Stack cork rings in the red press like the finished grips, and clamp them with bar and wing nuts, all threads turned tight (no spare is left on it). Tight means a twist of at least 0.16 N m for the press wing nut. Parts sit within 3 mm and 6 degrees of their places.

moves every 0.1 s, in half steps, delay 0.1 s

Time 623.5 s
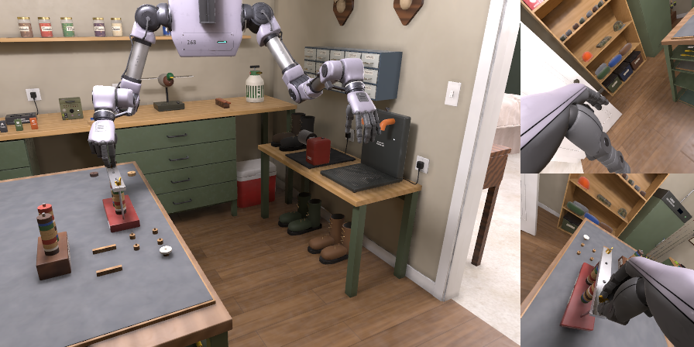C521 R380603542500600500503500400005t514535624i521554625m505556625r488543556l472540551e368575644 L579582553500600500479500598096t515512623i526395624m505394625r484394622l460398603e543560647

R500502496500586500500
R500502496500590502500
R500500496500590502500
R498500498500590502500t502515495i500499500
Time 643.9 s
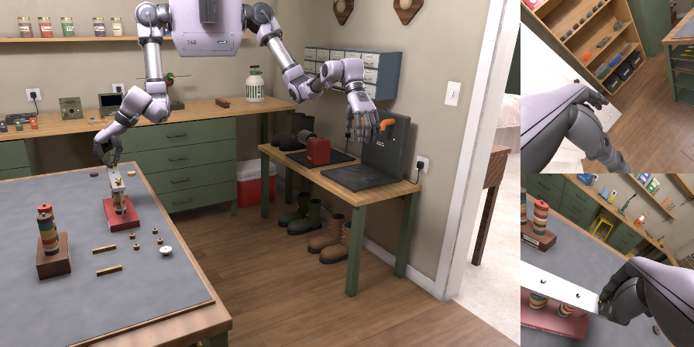C521 R379602541500600500407500463003t514536623i521550624m505557624r488543556l472539551e398574630 L579582553500600500479500598096t515512623i526395624m505394625r484394622l460398603e543560647

R504478502500402500500r500499500
R504480504500390500500t500497501m500502501
R504486504500388500500t500495501i501508501m500505501r500499503l500499503
R503492506500386498500t500493501i501512501m500506501r500499505l500499504
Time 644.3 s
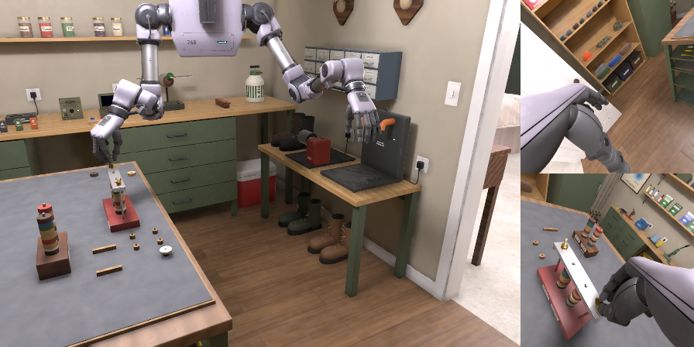C521 R380599542499600501459500409008t514533624i521553624m505560625r488541557l473539552e384577640 L579582553500600500479500598096t515512623i526395624m505394625r484394622l460398603e543560647

R501496506500382498500t501495500r500499505l500499505
R499498506500380498500t501498500i501506500r500499506l500499505
R500498504500384498500i500503500
R498498504502386498500
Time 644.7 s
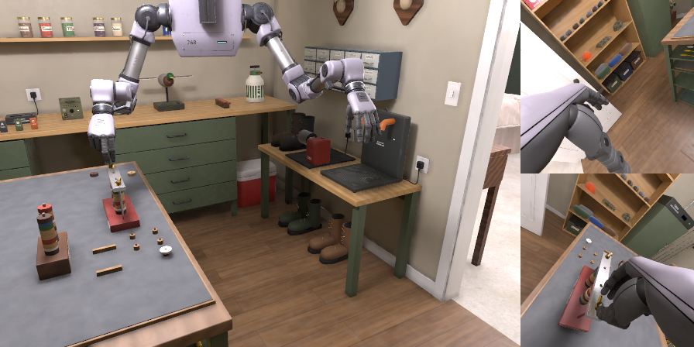C521 R380598543498600500545501411021t515529624i522564625m505565626r489540565l473538558e353568641 L579583553500600500479500598096t515512623i526395624m505394625r484394622l460398603e543560647

R498498502502384496500r500500501l500500501
R496498502502384496500r500500501
R496498502502388498500
R496502502502398498500
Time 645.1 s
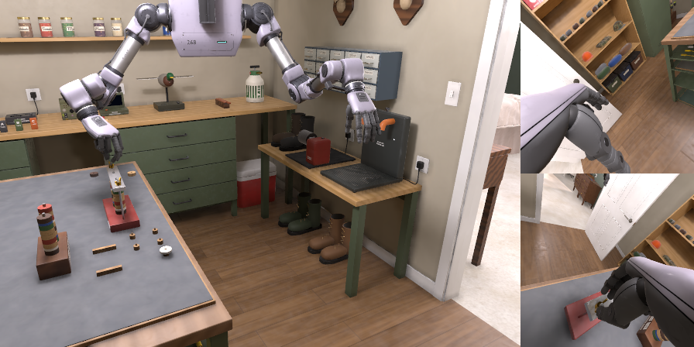C521 R379598544498600500597501475021t515529624i522565625m505565626r489540566l473538559e345559626 L579583553500600500479500598096t515512623i526395624m505394625r484394622l460398603e543560647

R496508500502412498500t500501500i500499500m500498499
R498518500502440498500t500504500i500496500m500494499
R500522500502468498500t500504500m500495500
R500518502502492500500t500504500i500496500m500496500
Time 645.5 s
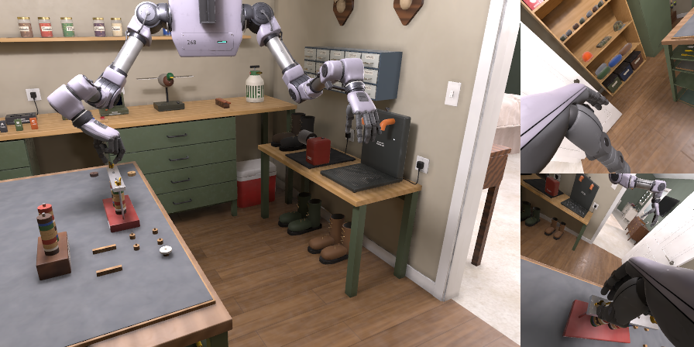C521 R379602544500600500598500522014t515532624i522562625m505560625r489540566l473538559e354560615 L579582553500600500479500598096t515512623i526395624m505394625r484394622l460398603e543560647

R500510500500514502500t500504500i500496500m500496500
R502504500500550502500t500504500i500496500m500499500
R504500500500584500500t500499500i500496500
R504500500500602500500i500495500
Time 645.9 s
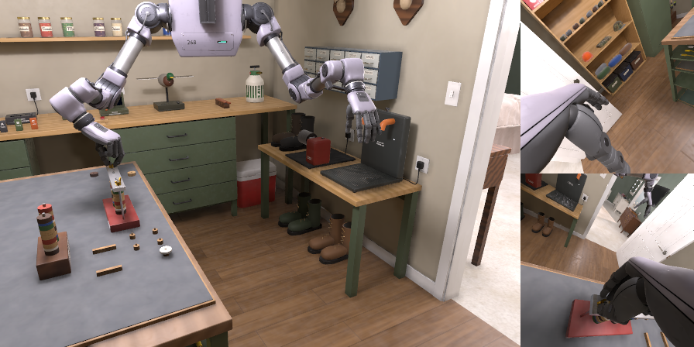C521 R379603543499600500599501488010t515533625i521557625m505560626r489540566l473538559e349561623 L579582553500600500479500598096t515512623i526395624m505394625r484394622l460398603e543560647

R504500498500604500500i500495500
R504500498498604498500i500495500m500499500
R502500496498604498500t501505499i500499499m500497499
R502502496498606500500t501511497i500498498m500495498r500500498l500500498
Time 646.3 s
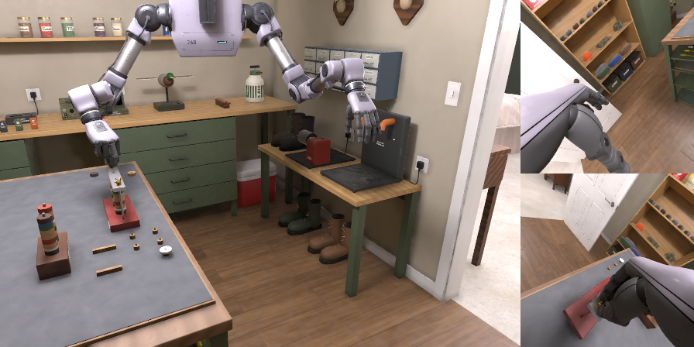C521 R380603543500600501562501422010t515532624i521553626m505560626r489540566l473538559e349566639 L579583553500600500479500598096t515512623i526395624m505394625r484394622l460398603e543560647

R502502496498604500500t502516495i500496497m500492496r500500497
R502500496500602500500i500495498r500500497l500500497
R499500494500606502500r500500497
R499500494500606502500r500500497l500500498
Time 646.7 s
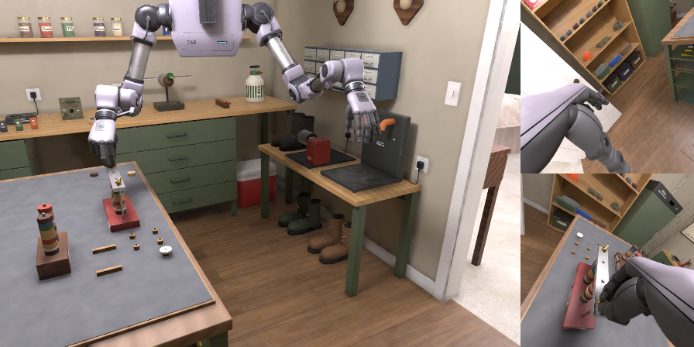C521 R380603542501600501489501401005t515535624i521552624m505558625r489540563l473538556e373576644 L579582553500600500479500598096t515512623i526395624m505394625r484394622l460398603e543560647

R498500496500602502500m500494498r500500497l500500498
R497500494500604502500r500500497l500500498
R497500494500604504500
R496502496502602502500r500501497l500501498
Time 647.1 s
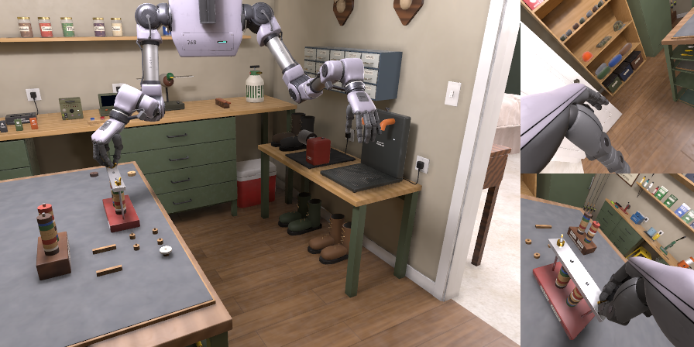C521 R379603541501600500423501437004t515535624i521551624m505558625r489540559l473538554e394576636 L579582553500600500479500598096t515512623i526395624m505394625r484394622l460398603e543560647

R496500498502594502500t501510497i500498499m500496498r500501499
R498498498500542502500t500503499i500499500m500499499r500500501l500499500
R500494500500482502500t500499500i500501500m500501500l500499501
R502486500502432500500
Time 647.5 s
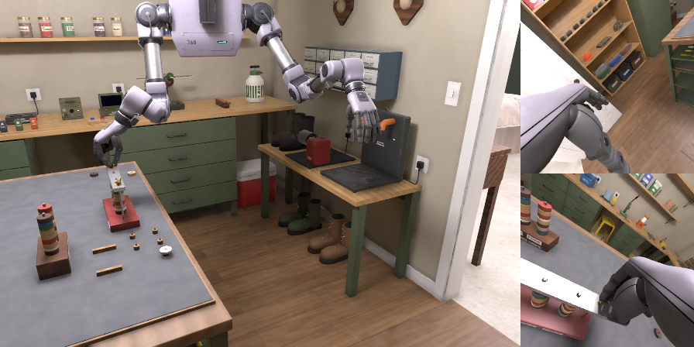C521 R379602541500600500407500463005t514534624i521551624m505558625r489540559l473537553e398575630 L579582553500600500479500598096t515512623i526395624m505394625r484394622l460398603e543560647

R504480500502402500500t500499500i500502500m500501500
R504480504500388500500t500496500i501508501m500504500r500500502l500500502
R503484506498386500500t500494500i501511501m500506500r500500505l500500504
R503490506498386500500i501510501r500500505l500500504
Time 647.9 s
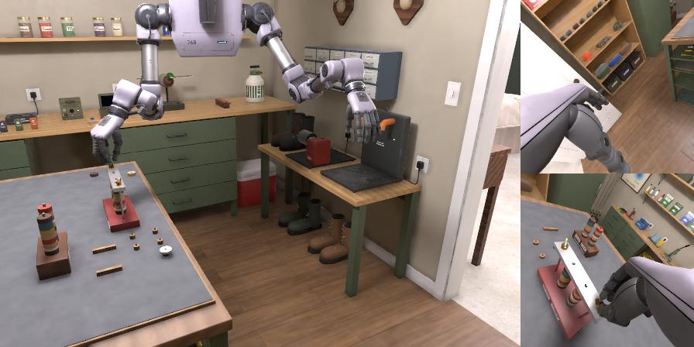C521 R380599542500600500461500408014t515531624i521559625m505562625r489540561l473537556e383577641 L579582553500600500479500598096t515512623i526395624m505394625r484394622l460398603e543560647

R501496506500384498500t500498501r500500504l500500503
R500500504502382498500l500500502
R498498504502384498500i500501500
R498498504502386498500r500500501
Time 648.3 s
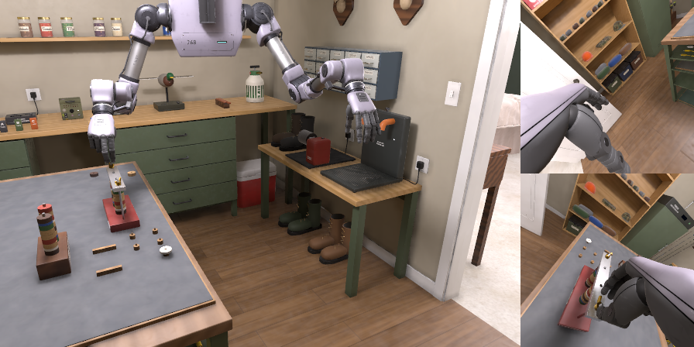C521 R380598543498600501545501411021t514529625i522564625m505565625r489540565l473537559e353568641 L579582553500600500479500598096t515512623i526395624m505394625r484394622l460398603e543560647

R496498504502384496500
R496498502502382496500
R496498502500386498500
R498502502500398498500
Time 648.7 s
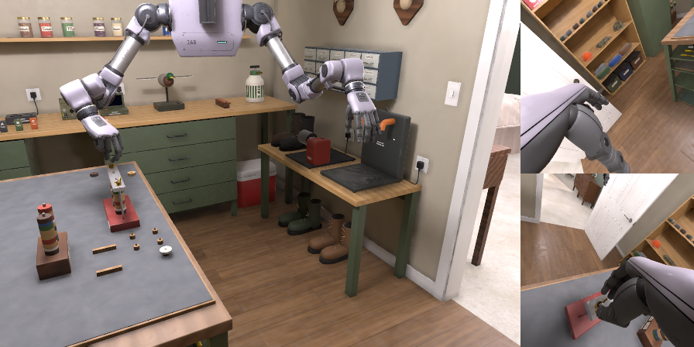C521 R379598543498600499597501476021t514529625i522565625m505565625r489540566l473537559e345559626 L579582553500600500479500598096t515512623i526395624m505394625r484394622l460398603e543560647

R498510502502412498500t501503499i500499500m500499500
R496518500504442498500t501506499i500496500m500496500
R498522500502470500500t500505500
R500518500502492500500i500496500m500496500
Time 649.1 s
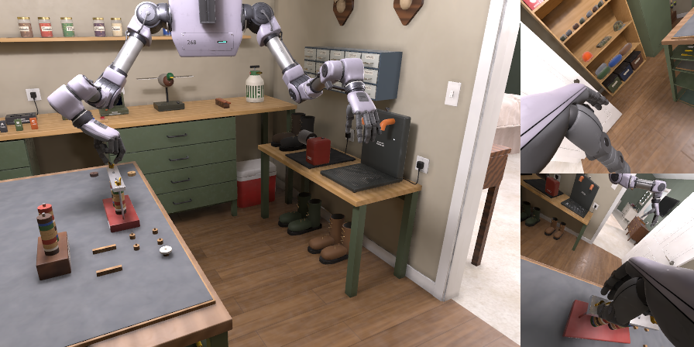C521 R379602544500600499598500521013t515533624i522562625m505562625r489540566l473537559e354560615 L579582553500600500479500598096t515512623i526395624m505394625r484394622l460398603e543560647

R502510500502512500500t500498500i500496500m500496500
R504504500500550500500i500496500m500496500
R504502502500586502500i500496500m500501500
R502500500500600500500i500495500
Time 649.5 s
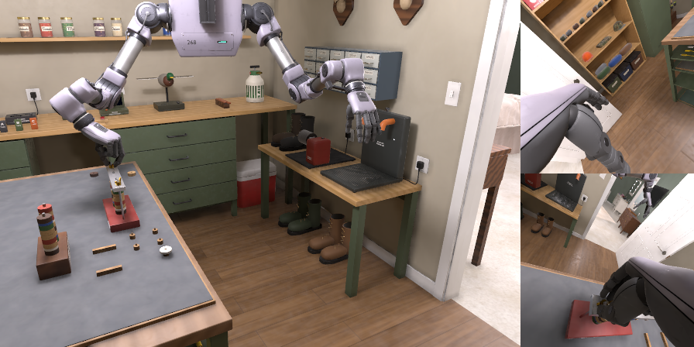C521 R379603544499600500599501488012t515531624i521557625m505560626r489540566l473537559e349561623 L579582553500600500479500598096t515512623i526395624m505394625r484394622l460398603e543560647

R502500498500604500500i500495500
R502500498498606500500i500495500
R502500496498606500500t501505499i500499499m500497499
R502500496498602500500t501511498i500497498m500494498r500500497l500501498
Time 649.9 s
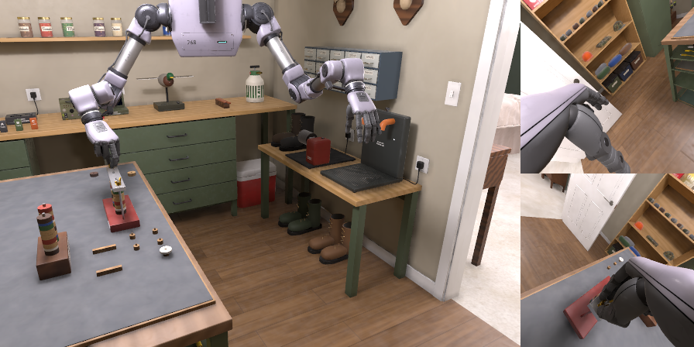C521 R380603543500600501562501422011t514531624i521553626m505562625r489540566l473537559e349566639 L579582553500600500479500598096t515512623i526395624m505394625r484394622l460398603e543560647

R502502496498604500500t502515496i500495497m500492497l500500497
R502500496498602500500t502513496r500500497
R501500494500604502500t501512496i500494498m500493497r500500497l500500498
R499500494500604502500l500500498
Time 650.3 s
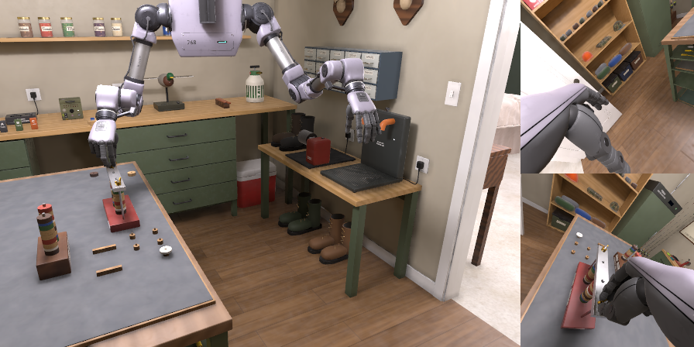C521 R380603542501600500489501401005t515535624i521552624m505558624r489540562l473537556e373576644 L579583553500600500479500598096t515512623i526395624m505394625r484394622l460398603e543560647

R497500494500604502500m500494498r500500497l500500498
R496500496500604502500i500496499r500501497l500501498
R496500496502602502500l500501498
R496502496502602502500t501513496r500501497l500501498
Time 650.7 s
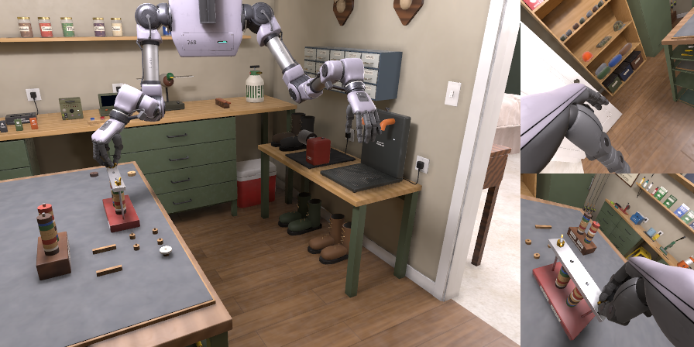C521 R379603541501600500423501437004t515535624i521550624m505558625r488541558l473538553e394576636 L579582553500600500479500598096t515512623i526395624m505394625r484394622l460398603e543560647

R496502498502596502500
R496502498500560502500
Rt502513496m500494498r500501499l500501499
R498502500
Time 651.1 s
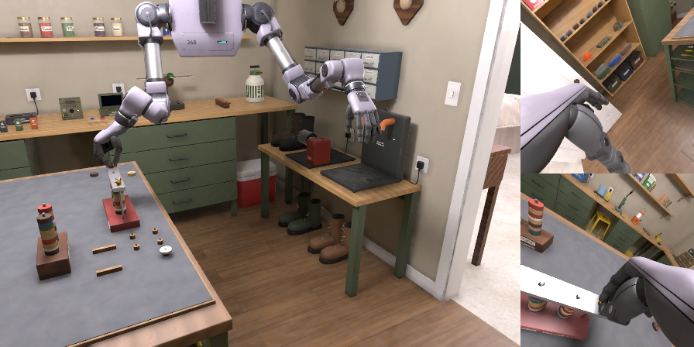C521 R379603541500600499402500478003t514535624i521549624m505558625r488542556l473539552e399573626 L579582553500600500479500598096t515512623i526395624m505394625r484394622l460398603e543560647

R498502500502500500500
hold
hold
R500500500500480500500t502510497i500498499m500496498
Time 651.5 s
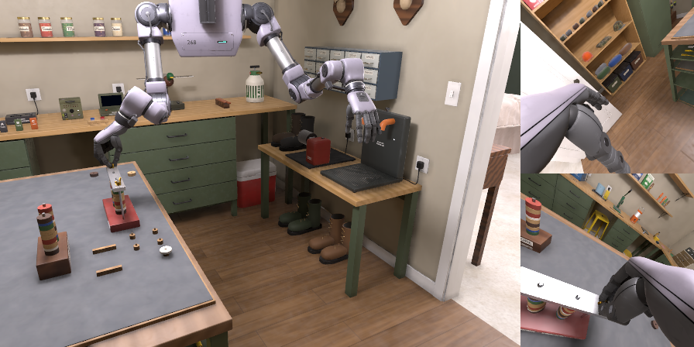C521 R379603541500600500402500479003t514535624i521549624m505557625r488543556l472540551e399573626 L579582553500600500479500598096t515512623i526395624m505394625r484394622l460398603e543560647

R500496500500456500500t500503499i500499500m500499499
R502486502500426500500t500499500i500501500m500501500
R504480502500402500500
R504480504500390500500t500497501i500501500m500502501
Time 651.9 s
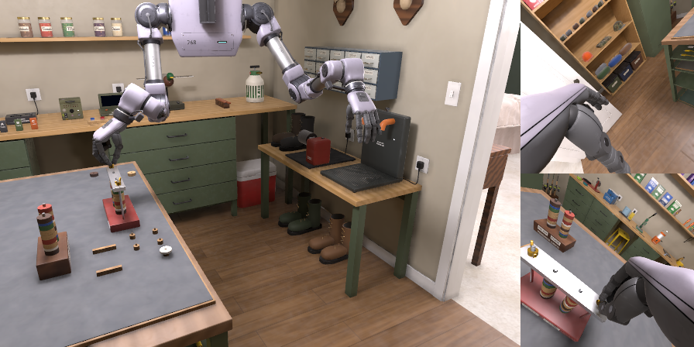C521 R379600541500600500425500433004t514535624i521550624m505558625r488543556l472540551e394576636 L579582553500600500479500598096t515512623i526395624m505394625r484394622l460398603e543560647

R504484504500384498500t500497500m500502500
R502490504500382498500t500494500i501510500m500505500r500498504l500499504
R501496506500382498500t500494500i501513500m500506500r500497506l501498505
R501498506500382498500t501496501i501511501r500498507l501498505
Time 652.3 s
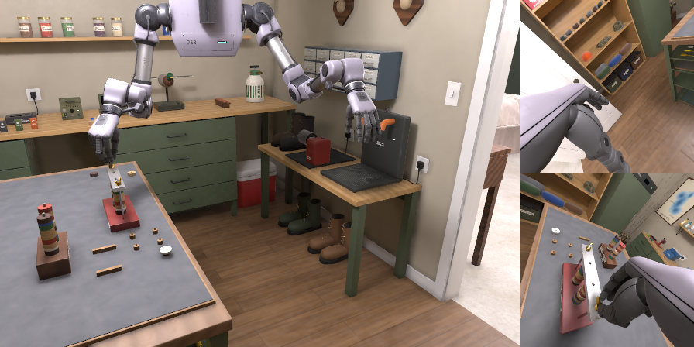C521 R380599542499600501503501400016t514530624i521558624m505562625r489540559l473538555e368574643 L579582553500600500479500598096t515512623i526395624m505394625r484394622l460398603e543560647

R498498504500384498500t501499500r500500506l500499504
R498498504500384496500l500500503
R498498504502386496500t500501500i500501500
R496496502502382498500r500500501l500500501
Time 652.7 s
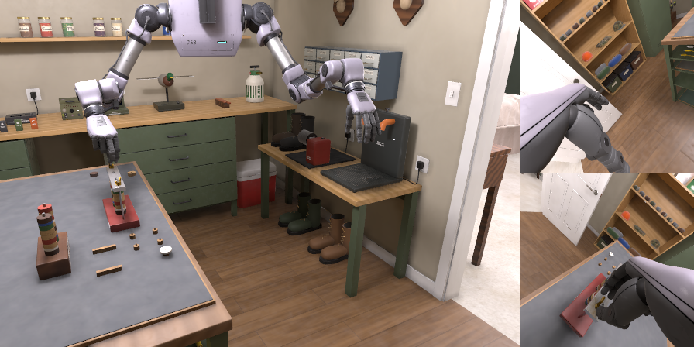C521 R380599543498600500578502438021t515529624i522564625m505565625r489540565l473538559e344562635 L579583553500600500479500598096t515512623i526395624m505394625r484394622l460398603e543560647

R498498502500384498500
R498502502502396496500
R498508502502412496500t500501500i500499500m500499500
R498516500502440498500t500505500i500496500m500496500
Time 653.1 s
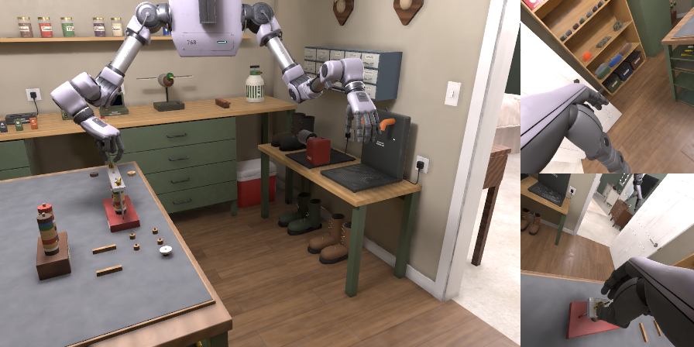C521 R379599544500600499600500509020t515529624i522564625m505564625r489540566l473537559e351559618 L579582553500600500479500598096t515512623i526395624m505394625r484394622l460398603e543560647

R498524500502468500500
R500520500502492500500t500504500i500495500m500496500
R500510500500512500500t500504500i500495500m500496500
R502502502500542502500t500499500i500495500m500496500
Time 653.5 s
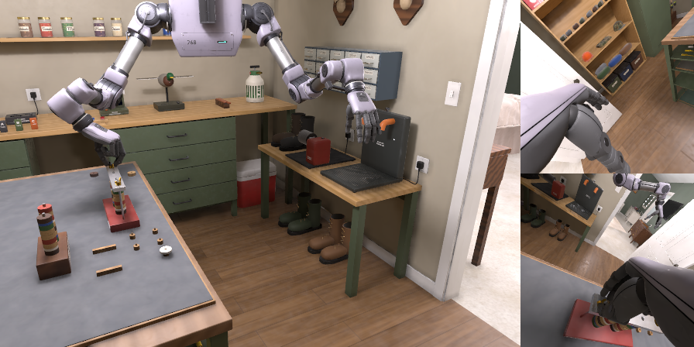C521 R379603543500600500598500518010t515534624i521559625m505560625r489540566l473537559e354560615 L579582553500600500479500598096t515512623i526395624m505394625r484394622l460398603e543560647

R504500502500568502500i500495500m500501500
R504500500500580500500i500495500
R502500498500582498500i500495500
R502502498498584498500t501506499i500499499m500496499
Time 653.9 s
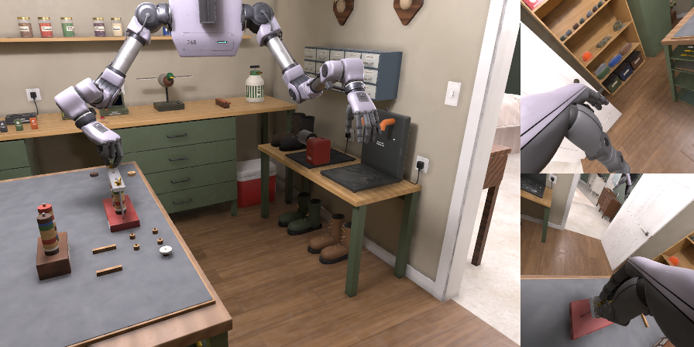C521 R380603543500600501593501464011t514532625i521554626m505561625r489540566l473537559e346561629 L579582553500600500479500598096t515512623i526395624m505394625r484394622l460398603e543560647

R502502498498582500500t502512497i500497498m500493498r500500498l500501498
R502500498500572500500t502516495i500495497m500491497r500500497l500500497
R502500498500562500500
R502500496498556500500i500494498r500500497l500500498
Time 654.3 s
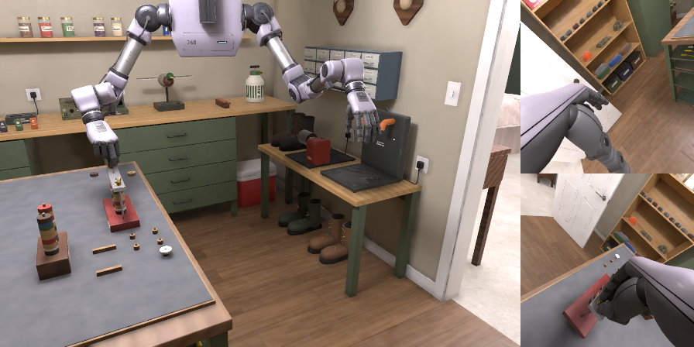C521 R380603543500600501561501421005t515535624i521552624m505558625r489540563l473538557e349566639 L579582553500600500479500598096t515512623i526395624m505394625r484394622l460398603e543560647

R502500496498554500500t501511497i500496499r500500497l500500498
R500500496500556500500t501513496i500496498l500500498
R500502496500556502500r500501497l500500498
R500502498500556502500l500501498
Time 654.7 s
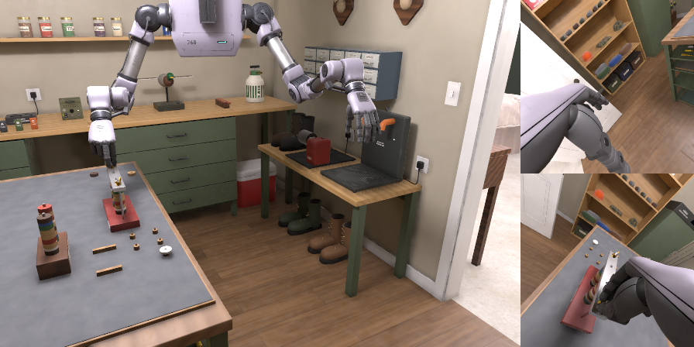C521 R380603543501600500524500403005t515535624i521552624m505558625r489541560l473538554e360572644 L579582553500600500479500598096t515512623i526395624m505394625r484394622l460398603e543560647

R500500496500556502500r500501497l500501498
R500502496500556502500
R500502496500552502500
R498502496500532500500i500499500r500501499l500501499
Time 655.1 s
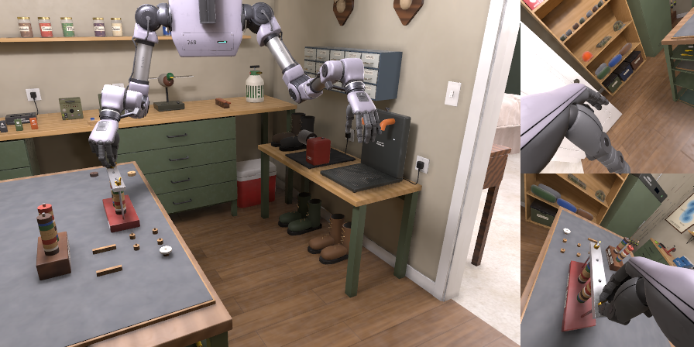C521 R380603542501600500483500401005t513534624i521550623m505559625r488542557l473539552e375576644 L579582553500600500479500598096t515512623i526395624m505394625r484394622l460398603e543560647

R498502498
R498502498500502502500
Rt505515495m500491496l500501499
hold
